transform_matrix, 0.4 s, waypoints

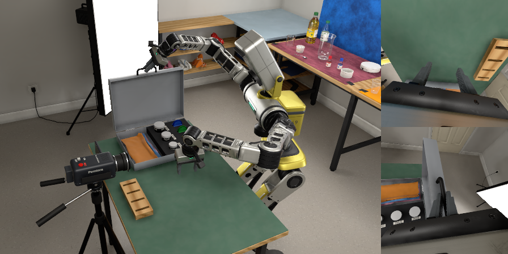R 582 -318 361, 65 -17 -74, 26 -87 42, 10. L 462 259 153, 3 -24 -97, 99 11 0, 60. Base. Camera 684 1430 1130, -16 -83 -54, -98 17 3
right matrix: 0.715 0.256 0.651 0.582 0.465 -0.869 -0.168 -0.318 0.522 0.423 -0.740 0.361; gripper: 0.010
left matrix: -0.111 0.993 0.029 0.462 0.964 0.114 -0.241 0.259 -0.243 0.001 -0.970 0.153; gripper: 0.060
base: 0.000 0.000 0.000

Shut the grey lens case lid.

right matrix: 0.715 0.256 0.651 0.577 0.475 -0.861 -0.184 -0.300 0.513 0.441 -0.737 0.362; gripper: 0.007
